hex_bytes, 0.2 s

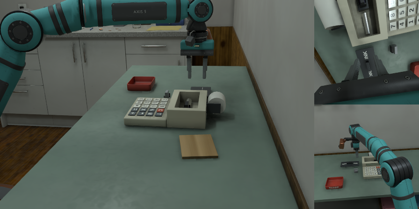R 130 307 1084, 0 100 -1, -99 0 17, 40. Camera 412, -1 36 93, 100 3 0

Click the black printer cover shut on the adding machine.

67B7CD91E7FF8088069BB
